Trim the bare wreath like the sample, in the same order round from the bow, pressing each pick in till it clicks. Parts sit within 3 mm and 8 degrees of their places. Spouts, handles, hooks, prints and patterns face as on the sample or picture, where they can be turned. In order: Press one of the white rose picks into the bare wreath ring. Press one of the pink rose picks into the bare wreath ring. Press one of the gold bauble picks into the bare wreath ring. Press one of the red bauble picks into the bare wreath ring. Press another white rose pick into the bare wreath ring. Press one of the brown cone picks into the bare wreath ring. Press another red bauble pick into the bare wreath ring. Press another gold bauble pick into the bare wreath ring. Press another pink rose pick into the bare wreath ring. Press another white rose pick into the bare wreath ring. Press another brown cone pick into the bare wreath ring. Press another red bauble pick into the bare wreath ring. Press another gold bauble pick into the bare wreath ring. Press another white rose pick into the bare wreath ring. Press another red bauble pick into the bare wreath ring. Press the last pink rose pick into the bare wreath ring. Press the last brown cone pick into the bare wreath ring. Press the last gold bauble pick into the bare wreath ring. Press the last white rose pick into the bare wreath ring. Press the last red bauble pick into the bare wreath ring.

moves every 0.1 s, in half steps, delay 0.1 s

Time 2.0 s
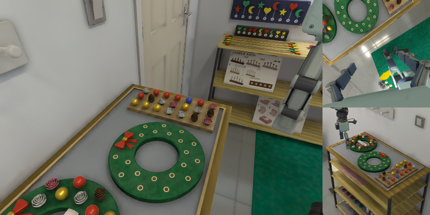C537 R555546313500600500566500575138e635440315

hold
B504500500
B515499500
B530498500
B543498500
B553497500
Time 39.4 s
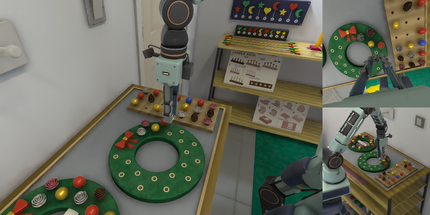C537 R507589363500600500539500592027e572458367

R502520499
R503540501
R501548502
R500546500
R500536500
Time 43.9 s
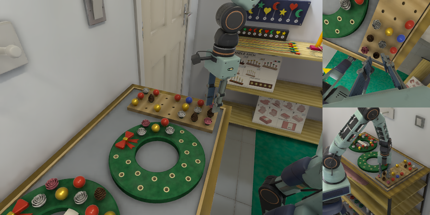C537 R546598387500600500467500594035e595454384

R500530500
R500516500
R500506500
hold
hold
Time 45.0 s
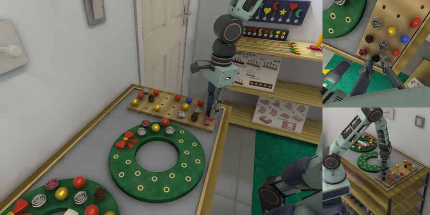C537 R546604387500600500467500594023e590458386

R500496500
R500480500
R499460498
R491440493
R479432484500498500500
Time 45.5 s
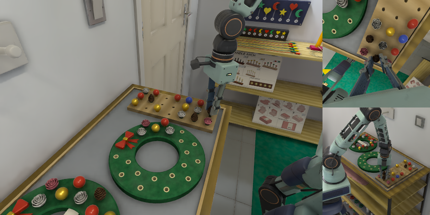C537 R546600387500600500467500594023e593455384

R459450468
R440474454
R431492446
R431498445500498500500
R431500446
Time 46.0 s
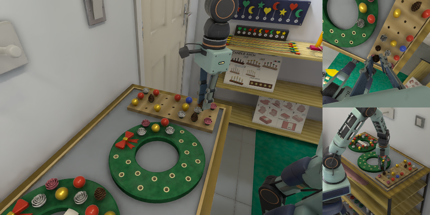C537 R532589376501600500466500594023e589453377

R432500448e456522495
R446500458
R462500471501498502500
R479500484
hold
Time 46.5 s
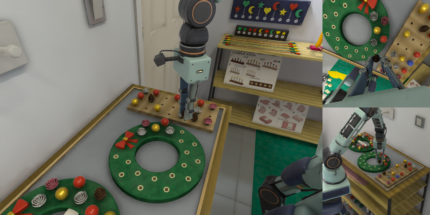C537 R519589365500600501465500594023e580457375

R500500500498500501500
hold
hold
R501520502
R503540503
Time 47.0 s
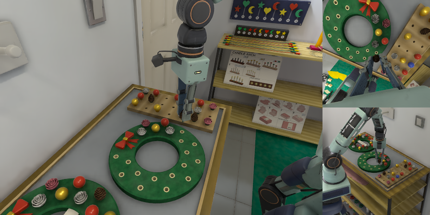C537 R518589365500600500465500594023e580457375

R503550501
R502546499
R500538500
R500528500
R500524500
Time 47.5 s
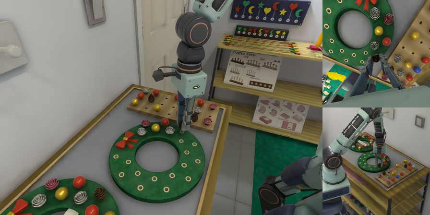C537 R518600365500600500465500594023e574462377

R500522500
R500522500
R500530500
hold
hold
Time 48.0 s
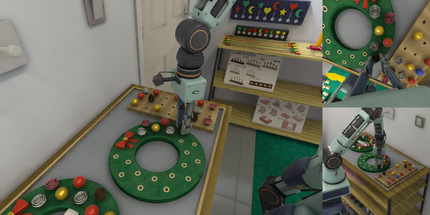C537 R518603365500600500465500594023e571464377

R500512500
R500496500
R500494500
R500492500
hold
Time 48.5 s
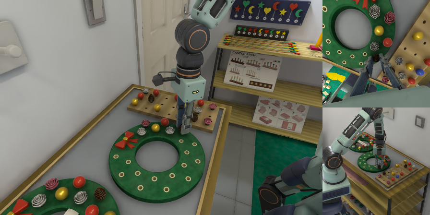C537 R518603365500600500465500594023e572464377

hold
R500494500500500500512
hold
hold
hold
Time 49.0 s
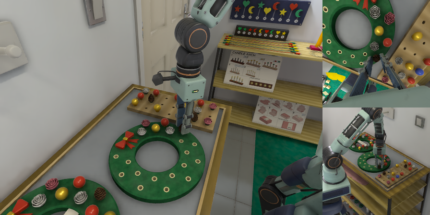C537 R518602365500600500465500594033e572463377

R500498500
R500480500500502500500
R502460506500506500500
R501454532500516500500
R500458564500528500500
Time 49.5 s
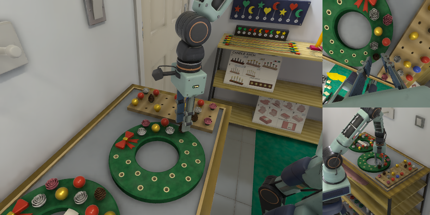C537 R518597365500600500467500594035e575461376

R499476590500534500500
R500492604500536500500
R500502611500536500500
R498502611500536500500e512524545
R500504604500534500500
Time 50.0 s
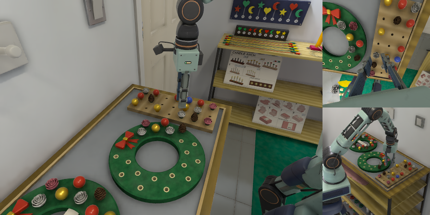C537 R518591389500600500496500600035e581461383

R501506596502534499500
R499506573502534499500
R500504551502532499500
R500502528503520501500
hold
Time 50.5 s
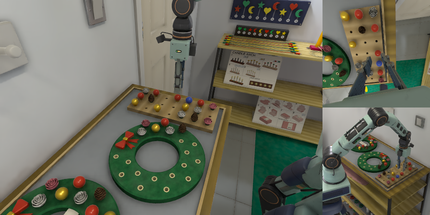C537 R518593412501600500528500596035e582467391

hold
R499500498500500500500
hold
R500504500
R500520500
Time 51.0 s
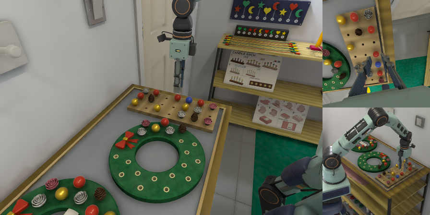C537 R518593413500600500531500595035e582467391

R499538498
R499546498
R500542500
R498530501
R500516500
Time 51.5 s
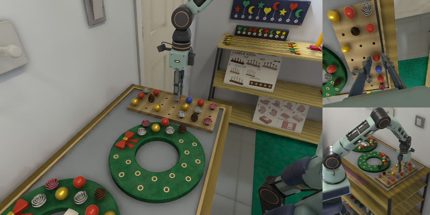C537 R517603412500600500531500595035e579471393

R500506500
hold
hold
R500500500500500500480
hold
hold
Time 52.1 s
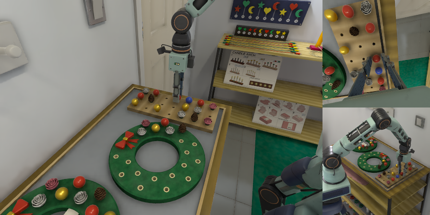C537 R517604413500600500531500595035e578473393

hold
hold
hold
R500496500
R500480500
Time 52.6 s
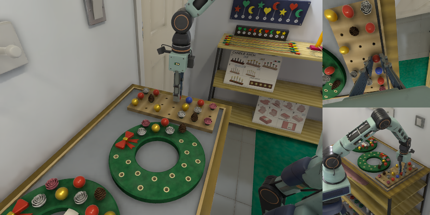C537 R517604412500600500531500595025e578473393

R501460497500502500500
R501438487500512500500
R500430470500522500500
R498448443500528500500
R496474420500528500500
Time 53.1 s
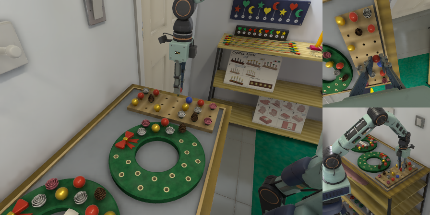C537 R517592409500600500539500592025e581465388

R497492410500528500500
R498498407499528498500
R496500408497526499500e489484459
R498502407498528501500e489484459
R498500409498528501500e488484455
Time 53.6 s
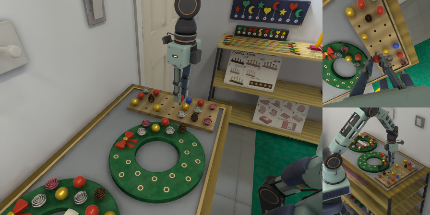C537 R517589386500600500562499578025e579457374

R498500409500528500500e487486452
R496500408500528500500
R497500411498528501500
R497500429498528501500
R499500451498524501500
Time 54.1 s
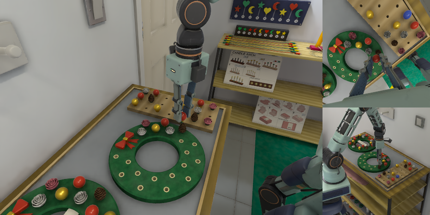C537 R517589361500600500581500559025e576453361

R499500475499516498500
hold
R500500500
hold
R500504500
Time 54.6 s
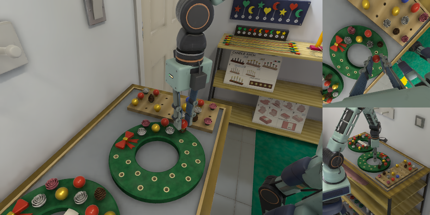C537 R516589354501600500587499549025e575453357

R501520502
R501538502
R501548502
R501546502501500502500
R500536500
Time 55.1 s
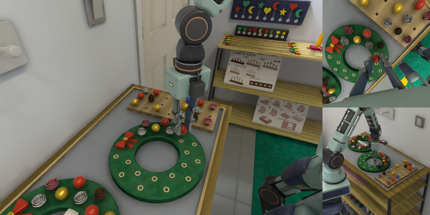C537 R517596355501600500587499549025e570456358

R500528500
R500524500
R500524500
R500524500
R500530500
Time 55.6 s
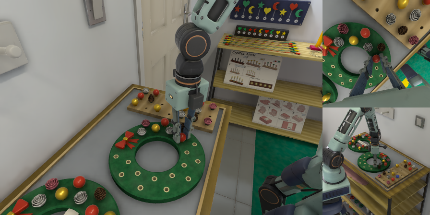C537 R516603355500600500587500549025e566460358

hold
R500532500
hold
hold
R500512500
R500496500
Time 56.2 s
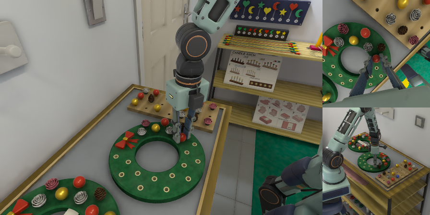C537 R516603355500600500587500549025e566460358

R500492500
hold
hold
R500494500500500500510
hold
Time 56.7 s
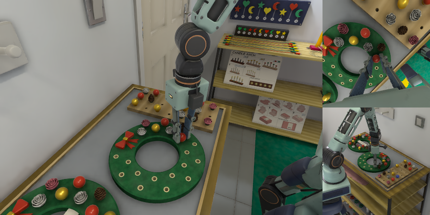C537 R516602355500600500587500549026e566460358

hold
hold
R500500500
R502484499
R501464502
R505454524500502500500
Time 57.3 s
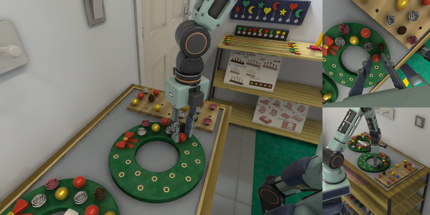C537 R516600354500600500587500549035e567458358

R510456552500506500500
R515470575500508500500
R517488587499506498500
R516500594499506498500e518508549
R516504596500508500500e516510549
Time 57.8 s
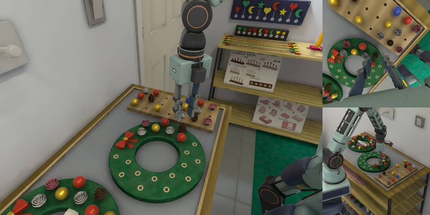C537 R519591369500600500589500545035e576454363

R517504592500508500500
R518504589500506500500
R514506574502506499500
R509506554502506499500
R504504528502504499500
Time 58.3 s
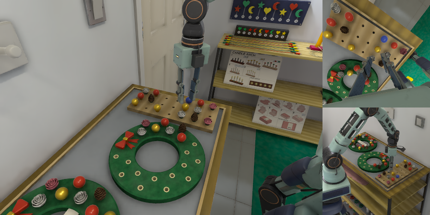C537 R523592393500600499592500539035e580457375

R502502510
hold
hold
R499520498
R499538498
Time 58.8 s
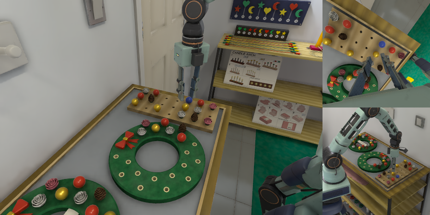C537 R524593397501600500593499537035e579458377

R499548498
R500542500
R500530500
R498516501
R500508500
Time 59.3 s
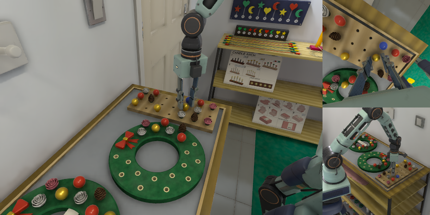C537 R524603397501600500593499537035e574463379

hold
hold
R499498498501500502480
hold
R500500500
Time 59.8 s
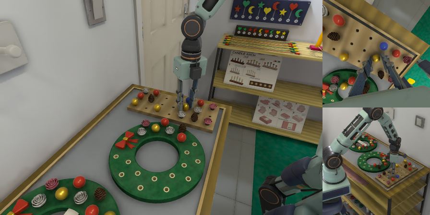C537 R524604397500600500593500537033e574463379

hold
hold
hold
R500498500
R500480500
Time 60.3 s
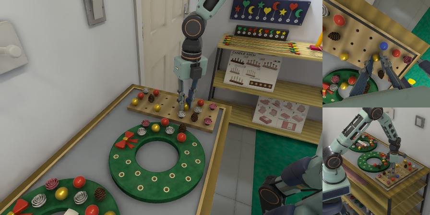C537 R524604397500600500593500537025e574463379

R499460498
R501440487499496498500
R503434473499492498500
R502448448500492500500
R503472427498492501500
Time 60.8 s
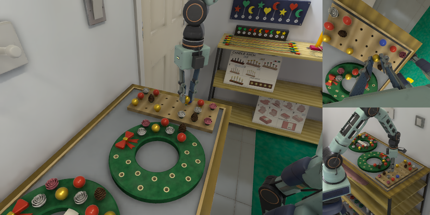C537 R524592394500600501592500540025e580456374

R503490416499490498500
R504498413499490498500
R504500413500490500500e500488470
R504500413498490501500
R504500413498490501500
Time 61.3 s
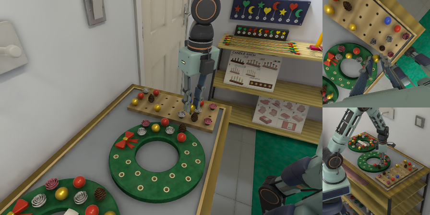C537 R525588372500600501588500548025e581451364

R503502416497490499500
R502502431499490498500
R504500452500492500500
R502500476
R500500494498498501500
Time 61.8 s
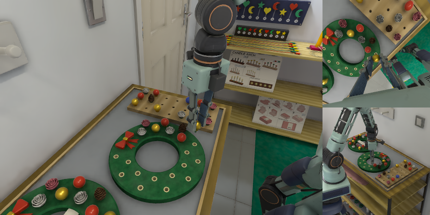C537 R526589352500600501583499556025e580449356

R500500500
hold
R500502500
R501520502
R501540502
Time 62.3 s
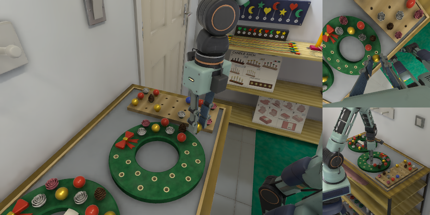C537 R527589351500600500583500556025e580449356

R500548500
R500546500
R500536500
R500528500
R500524500
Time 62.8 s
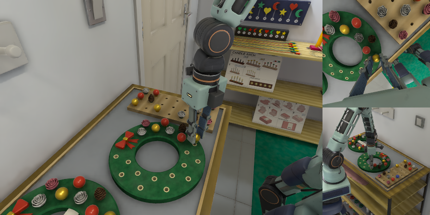C537 R527600351500600500583500556025e572454357

R500524500
R500524500
R501532502
hold
hold
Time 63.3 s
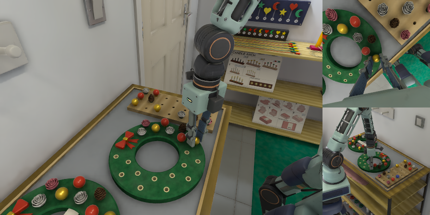C537 R527602351499600500583500556025e569456357

R500514500
R500496500
R500492500
hold
hold
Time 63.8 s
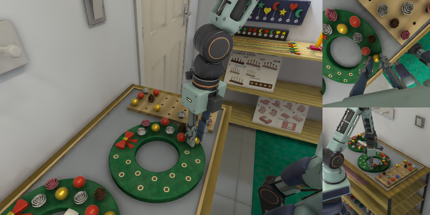C537 R527602351500600500583500556025e570456356

R500494500500500500510
hold
hold
hold
R502500499
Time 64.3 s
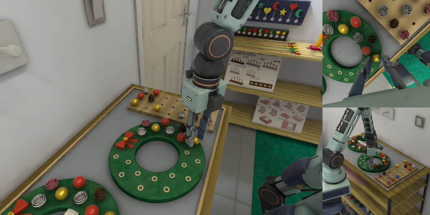C537 R527601351500600500583500556035e571455356

R502484499
R501466502
R511456519499504498500
R525458540499510498500
R534472558500512500500
